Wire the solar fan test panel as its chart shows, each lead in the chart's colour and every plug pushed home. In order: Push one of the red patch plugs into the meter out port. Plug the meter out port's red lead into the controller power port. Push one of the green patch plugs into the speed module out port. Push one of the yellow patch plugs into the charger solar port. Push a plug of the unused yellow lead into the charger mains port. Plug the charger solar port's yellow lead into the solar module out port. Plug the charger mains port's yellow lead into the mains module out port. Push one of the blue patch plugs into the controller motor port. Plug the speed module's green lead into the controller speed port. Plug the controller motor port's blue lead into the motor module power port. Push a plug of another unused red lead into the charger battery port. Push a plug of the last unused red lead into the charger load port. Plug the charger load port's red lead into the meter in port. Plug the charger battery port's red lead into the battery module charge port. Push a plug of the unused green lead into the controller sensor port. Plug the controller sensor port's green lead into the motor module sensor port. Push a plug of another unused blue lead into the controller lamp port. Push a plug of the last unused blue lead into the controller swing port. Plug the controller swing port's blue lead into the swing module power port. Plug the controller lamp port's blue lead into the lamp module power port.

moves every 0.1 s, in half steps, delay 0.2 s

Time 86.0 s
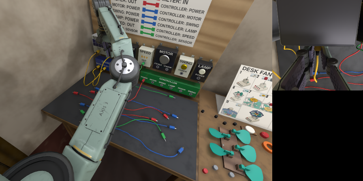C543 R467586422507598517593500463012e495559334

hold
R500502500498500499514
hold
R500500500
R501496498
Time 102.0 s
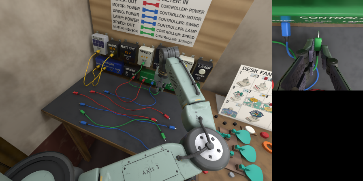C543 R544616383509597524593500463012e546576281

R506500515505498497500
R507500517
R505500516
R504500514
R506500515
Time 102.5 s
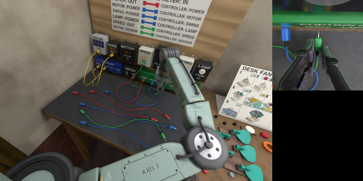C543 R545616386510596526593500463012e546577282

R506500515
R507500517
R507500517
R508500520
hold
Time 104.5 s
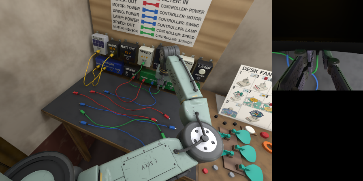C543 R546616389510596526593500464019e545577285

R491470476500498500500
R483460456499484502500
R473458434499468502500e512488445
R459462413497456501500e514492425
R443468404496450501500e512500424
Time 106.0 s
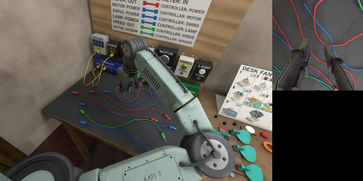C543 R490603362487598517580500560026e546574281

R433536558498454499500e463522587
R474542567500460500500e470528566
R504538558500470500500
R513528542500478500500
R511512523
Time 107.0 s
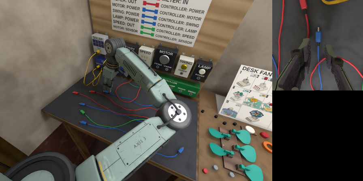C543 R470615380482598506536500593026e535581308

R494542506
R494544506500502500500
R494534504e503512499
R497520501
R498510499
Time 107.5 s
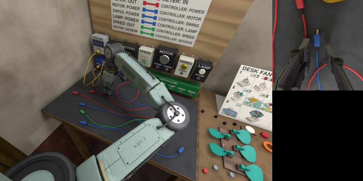C543 R469622381483598507536500593026e535585309

R500504500
hold
R500502500
hold
R500502500500500500474
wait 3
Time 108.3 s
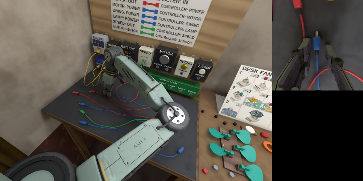C543 R469625381483598507536500593026e535585309

hold
hold
hold
hold
hold
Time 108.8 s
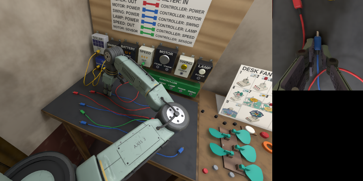C543 R469625381483598507536500593012e535585309

hold
R500480500500502500500
R499458496500506500500
R496440480500514500500
R490436459500524500500e508454475
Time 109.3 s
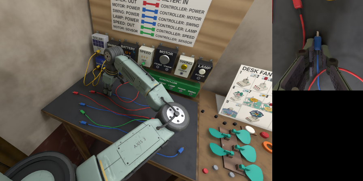C543 R469623381482598507537500593012e535585309

R479456422500532500500
R475482391500536500500
R495490380499536502500e537482420
R519482378497538501500
R548468387497538501500
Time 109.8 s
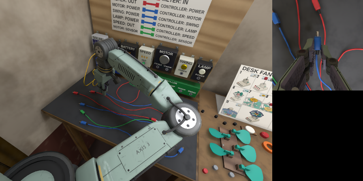C543 R465611365485598512558498582012e539576300

R568456400497538501500
R582446422497538501500e522490381
R592436438497540501500e510482387
R597424467497538501500e493452394
R596418496498538499500e481436422
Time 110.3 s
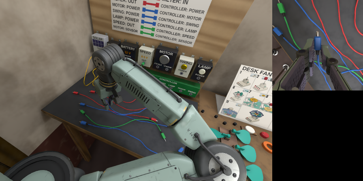C543 R478601337490598517583499556012e548572270

R597418525498540499500e478440463
R592430553500538500500e482452503
R586452579501538498500e485458533
R584470597501540498500e489474560
R574494608503538499500
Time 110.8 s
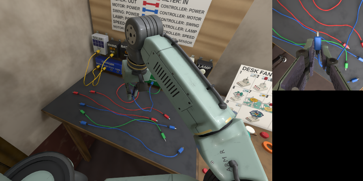C543 R504581338495598519597501523012e544559254

R567512617503538499500
R561520621503540497500
R556522617503538497500e478490587
R547526606503534497500e476494580
R538530590503530499500e479504571
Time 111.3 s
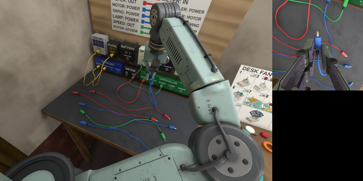C543 R523579367502598519599501487012e541555274

R530528569503524499500e484508556
R520524549503516499500
R509516524
R503508509501502498500
hold
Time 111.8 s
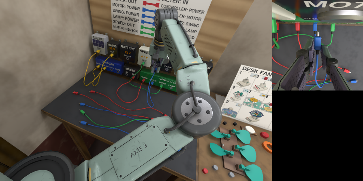C543 R533585388507598518593501463012e535555292

hold
R502498507500498500500
R506498515497496501500
R505500516
R504500512
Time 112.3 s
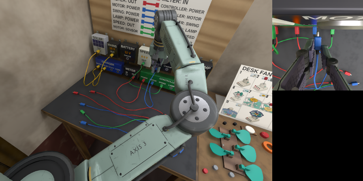C543 R533586389508598519593500462012e535556293

R505498510
R505500510
hold
R504500508
hold
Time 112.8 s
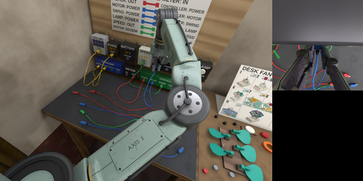C543 R534586392507598517593500463012e533556297

hold
R506500508
R506500515
R509500518
R509500518
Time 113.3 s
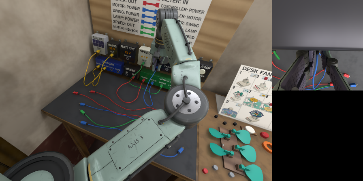C543 R534586393506598516593500464012e533557298

hold
hold
R504500506
R501500498
R501500496
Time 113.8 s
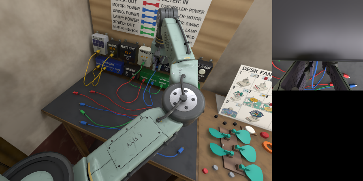C543 R535586394506599516593500464012e532557300

R501500498
hold
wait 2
R501500498500500500536
R500498500
hold
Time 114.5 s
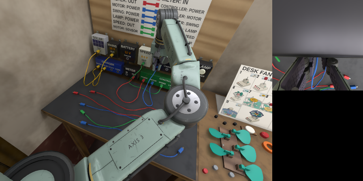C543 R535586394507598518593500464012e533557298

R500496500
R499484491e496486492
R497470482500502500500
R501468471500514500500
R508474463502528501500
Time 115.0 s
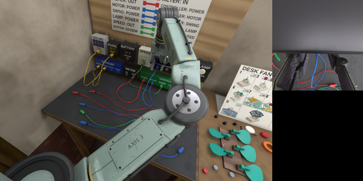C543 R535585393507598518593500464042e532556298

R523488451502546501500
R529500442502558501500
R529514438502564501500e524504447
R522526440502564501500
R517536442502566501500
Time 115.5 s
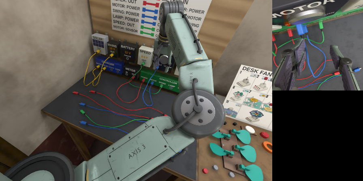C543 R539579382512598516577501436048e535552287

R512540443504564501500
R510544444504566501500
R507546446502566501500e505496458
R504548449500566500500e501492465
R504550449500566500500e509512471
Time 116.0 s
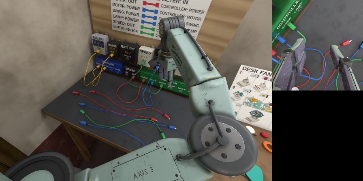C543 R543589366520597510525504403048e540554273

R504550451503564499500e518530478
R503554453503566499500e514524477
R502554456501566498500e506510481
R501556465501562498500e504506489
R501552477501554498500
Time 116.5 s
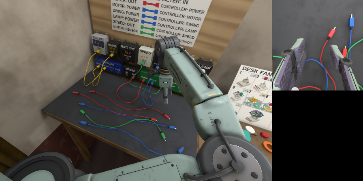C543 R544603352523597498465506407048e543557265

R500544487500542500500
R499524496500524500500
hold
hold
hold
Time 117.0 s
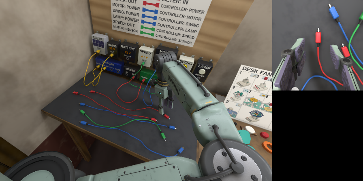C543 R544615346522597488429507430048e544559264

hold
R502506501499500502478
R504514499497500503500
R504518499494500504500
R504516499496500505500
R504516499496500505500
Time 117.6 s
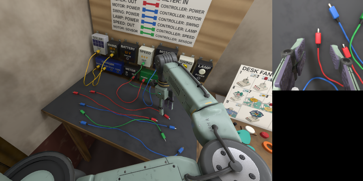C543 R545617346520597487428505430048e544560265

R505516497497500503500
R505522497497500501500
R503526497
R503522497
R503512497e499498496
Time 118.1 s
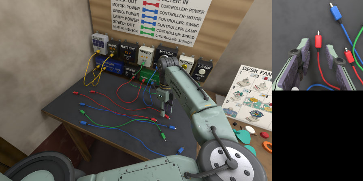C543 R546622346517597484428501430027e546563266

hold
hold
hold
R500502500500500500474
hold
hold
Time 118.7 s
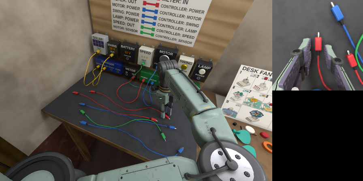C543 R547624345517597484428501430026e546564265

hold
hold
hold
hold
hold
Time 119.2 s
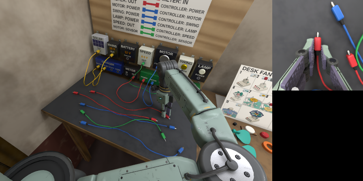C543 R547625345517597484428501430012e546564265

hold
hold
R497480497500496500500
R492460491503490499500
R475444479506476496500
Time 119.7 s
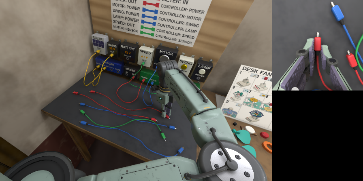C543 R547624345517597484429501430012e546564265

R453440470509462490500
R425450461514450490500e488474427
R397464456518442491500
R380476467519440494500
R375486489518440497500
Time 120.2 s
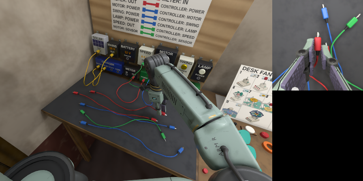C543 R533610338527596501456513411012e544558253

R372490511517440499500e508518507
R371490527519438500500e511516531
R372492544520436502500e515522551
R380494557521438507500e514530566
R392492578520438511500e514538578
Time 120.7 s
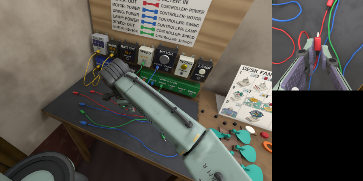C543 R499606338522592533511531406012e544560249

R410490595520438511500
R435488615519436513500
R463490627518438514500
R480494630516438516500e502588578
R484496632515440518500e492584584
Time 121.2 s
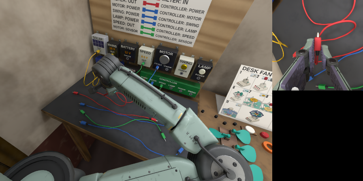C543 R476604362488585551556548433012e548571270

R485502622513446517500e480570588
R485508611510458514500
R480518611506478508500
R474532618
R471546602e455510578
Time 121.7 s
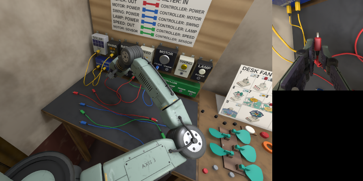C543 R471603394453576545572563470012e544591293

R471552581e464508558
R475546557
R481538538
R491524520
R498510508
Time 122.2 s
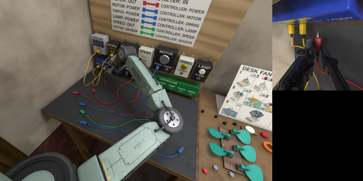C543 R464614416452575545572563471012e534594311

hold
hold
R504500508501496498500
R508500515501494498500
R507500517500496500500
R508500515
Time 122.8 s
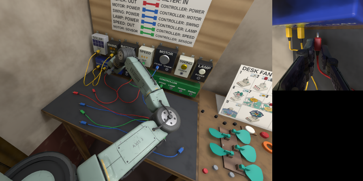C543 R464616419452576545573563472012e532596313

R506500515
R507500517
R508500520
R510500522
hold
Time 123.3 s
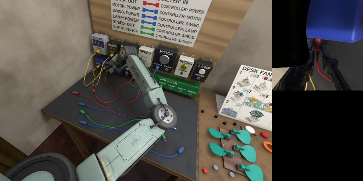C543 R465616422451576543573562473012e530596316

hold
R502500507
R500500500
R501500498
hold
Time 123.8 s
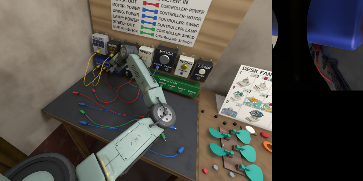C543 R465616423451576543573562473012e529596317

R500500500
hold
R500500500500500500514
hold
R502500501
hold
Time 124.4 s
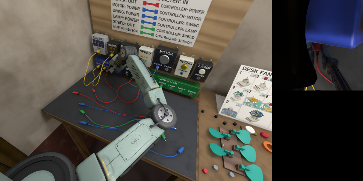C543 R465617423452576544573563473015e529596316

R503496499
R506486487
R514472475e518484478
R524456459e526480466
R529446442e533480456
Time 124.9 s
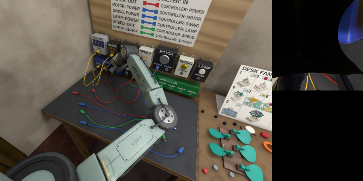C543 R467615421452576544573563473026e530596316

R533448420
R527456404499494497500e541486431
R515472404496478492500e530490447
R499482413494460485500e512486477
R481490412494446479500e502480494
